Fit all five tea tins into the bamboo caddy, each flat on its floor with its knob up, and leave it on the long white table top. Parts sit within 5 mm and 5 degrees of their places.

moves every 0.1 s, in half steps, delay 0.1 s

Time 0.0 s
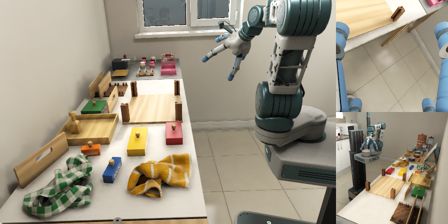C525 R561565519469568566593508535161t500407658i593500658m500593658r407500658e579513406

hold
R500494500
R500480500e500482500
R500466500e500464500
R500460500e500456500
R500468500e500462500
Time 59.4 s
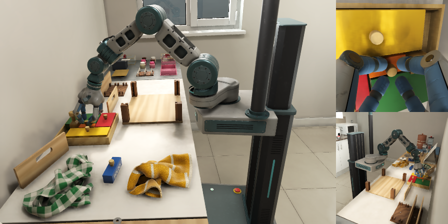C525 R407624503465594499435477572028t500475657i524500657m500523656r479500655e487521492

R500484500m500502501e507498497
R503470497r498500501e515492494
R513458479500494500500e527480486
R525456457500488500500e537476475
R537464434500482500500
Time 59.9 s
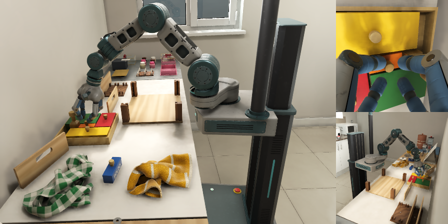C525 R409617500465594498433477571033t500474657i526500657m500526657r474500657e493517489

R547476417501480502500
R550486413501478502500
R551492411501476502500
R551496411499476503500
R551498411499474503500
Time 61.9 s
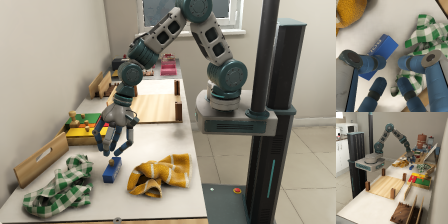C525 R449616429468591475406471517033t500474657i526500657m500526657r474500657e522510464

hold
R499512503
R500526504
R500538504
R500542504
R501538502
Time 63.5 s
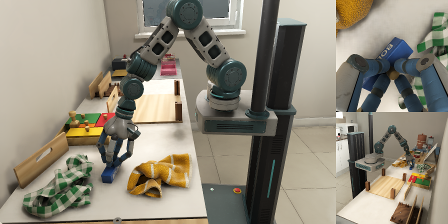C525 R449628430468591475406471517018t500483658i518500658m500519658r483500657e515514462

R500494500503500497500t500501497i496500496m500494495r503500496
R499486498506500493500t500508498i489500496m500489496r510500496
R497476499507500491500t500508498i489500496m500489496r511500496
R497470499507500491500t500508498i488500496m500489496
R498468501t500508496i487500494m500487494r512500495
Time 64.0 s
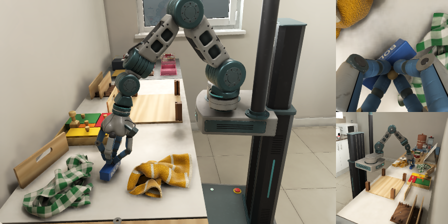C525 R449624430473594480404476516013t500484657i517500657m500516656r484500656e516513461

R500470500t500509496i486500493m500486494r513500494
R500480500t500510495i485500492m500485493r514500493
Rt500511495i484500491m500484492r515500492
Rt500511494i482500490m500483490r516500491
Rt500512494m500482490r517500491
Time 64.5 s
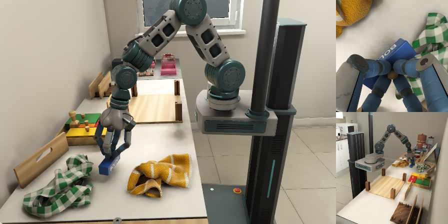C525 R449620430474594480404477516012t500485657i516500657m500516657r485500656e518511462

R500498500t500513493i481500489m500480489r518500490
R499484503500498500500i479500488r519500489
R497466503t500514492m500479487r520500488
R489446511501498497500t500515492i477500487m500477487r521500488
R480430519501496497500i476500486m500476486r522500487
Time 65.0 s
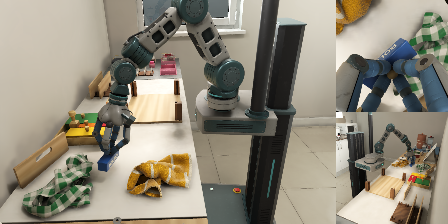C525 R448613431475595480404477515012t500485656i516500656m500516656r485500656e520509464

R465426535501494497500t500516491i475500485m500475485r523500486
R449430550501494497500t500517490i475500484m500474484r524500485
R437446561501494497500i474500483m500473483r525500484
R430460566501494497500t500518489i473500482r526500483
R428472570500492496500t500519489i472500482m500471481r527500482e442516531
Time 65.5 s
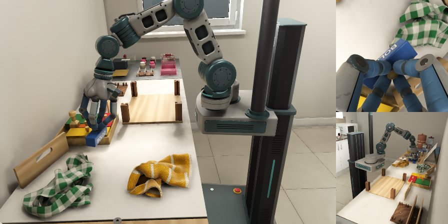C525 R432596446478596480402479508011t500485656i516500656m500515656r485500656e514508472

R426480571500492496500i471500481r528500481
R425490573501494497500t500520488i470500480m500470479r529500480
R423494574499494498500t500521487i469500479m500469478r530500479
R425498573499494498500i468500478m500468478r531500479
R425500573502494499500t500522486i467500477m500467477r532500478
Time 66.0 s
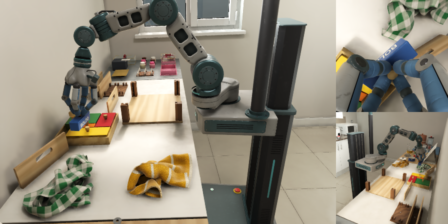C525 R412594466483596479402483502011t500485656i516500656m500515656r485500656e495514482

R425500573502494499500
R425502573499494498500
R425504575499494498500
R426504572499494498500
R435506567500494500500
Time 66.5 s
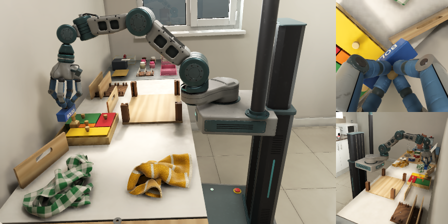C525 R394594484486597480401485496011t500485656i516500656m500515656r486500656e473525499

R443508561500496500500
R457508542
R470510526500498500500
R486506508
R496502502
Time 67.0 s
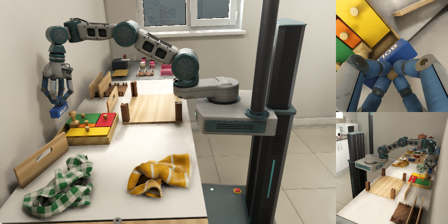C525 R384597494487597480401486494011t500485656i516500656m500515656r486500656e460536514

R501498497498500501500
hold
hold
R498514501
R499530498502498499500e504514468
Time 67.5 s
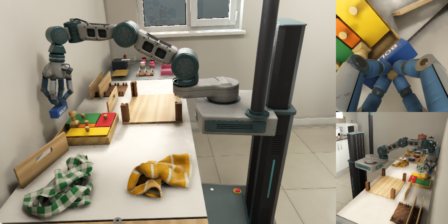C525 R384598494487597479401485494011t500485656i516500656m500515656r486500656e460536514

R498546496504498500500e508526451
R501556497e507534456
R503558501e506534469
R499554503502500499500
R500544500
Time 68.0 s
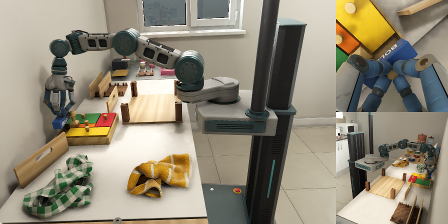C525 R384612494488597481401486492011t500485656i516500656m500515656r486500656e461544506

R499534498t500520488i470500480m501469479r529500480
R500528500t500518490i473500483m501472482r526500483
R500526500t500515491i476500486m501476485r522500486
R500526500m501476485
R499524498
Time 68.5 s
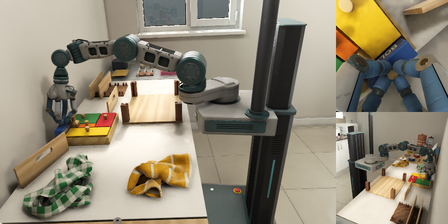C525 R384620493488597481401486492012t500485656i516500656m500515656r485500656e462548503

R500522500
R500520500
R500516500
R499512498
hold
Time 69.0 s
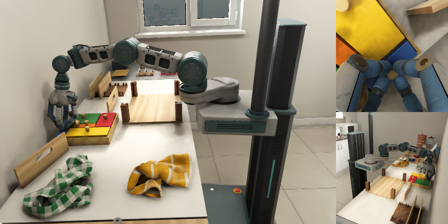C525 R384625493488597481401486492012t500485656i516500656m500515656r485500656e461551502

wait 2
Rt500512494i482500490m501481489r517500490
Rt500504498i494500497m500493497r506500497
Rt500499500i501500500m500501500r499500500
Rt500497500i503500500m500503500r497500500
Rt500496500i504500500m500504500r496500500
hold
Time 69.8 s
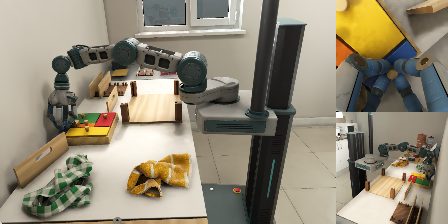C525 R384625493488597481401486492017t500482656i519500657m500518657r483500656e461551502

hold
Rt500498500i502500500m500502500r497500500
Rt500494501i505500501m500506501r494500501
R500494500r494500501
R500490500i504500501
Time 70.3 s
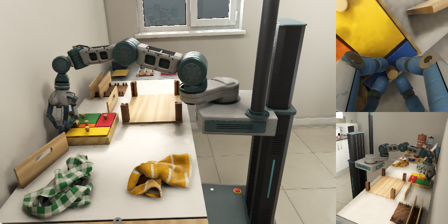C525 R384625493488597481401486492030t500476657i524500657m500524657r476500657e461551502

Rt500498500
R501498502
Ri501500500r499500500
hold
R500498500
R500484500
R500464500
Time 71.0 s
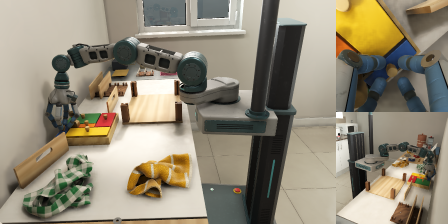C525 R384624493488597481401486492033t500474657i526500658m500526658r474500657e462550503

R500440500
R502420499500502500500t500498500i502500500m500503500r498500500
R507410501498508501500
R516410502497518503500t500496500i504500500m500504500r496500500
R529422503495526504500e548444486
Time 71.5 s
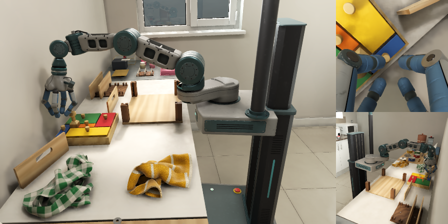C525 R385602494485597482401484499038t500472657i528500658m500529658r472500657e465537505

R542438502494532507500t500497500i504500500m500503500r497500500e565450470
R550456505494534507500r498500500
R555466507494536507500t500497500i503500499m500503499r497500500
R557472506497536508500
R559476505499536507500t500497500i503500500m500503500r497500500
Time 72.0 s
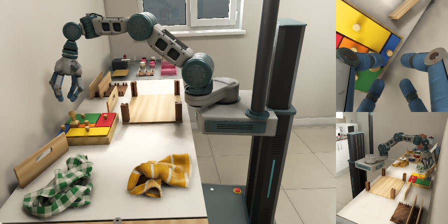C525 R396591495473595483406479528045t500468657i532500657m500532658r468500657e486524495

R561480507499536507500
R562482508499536507500t500497500i503500500m500503500r497500500
R562484508501532506500
R559488505501528506500t500498500i503500500m500503500r497500500
R547492504502520504500i502500500
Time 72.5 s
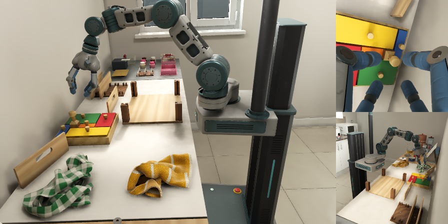C525 R413586496462592491422473556053t500464657i536500657m500535657r464500657e508514486

R535494505501514502500r499500500
R517498504
R504500500500502500500
hold
hold
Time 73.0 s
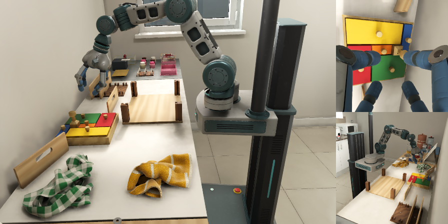C525 R419585497460591495428472563055t500463657i537500657m500537657r463500658e514512484

hold
hold
hold
hold
hold
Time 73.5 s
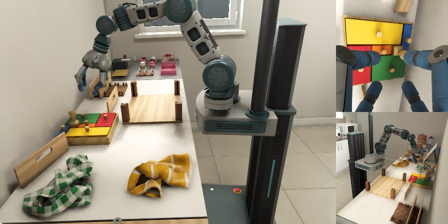C525 R419585497460591495428472563055t500463657i537500657m500537657r463500658e513512484

hold
hold
hold
hold
hold
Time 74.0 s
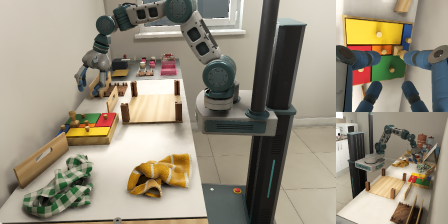C525 R419585497460591495428472563055t500463657i537500657m500537657r463500658e513512484

done
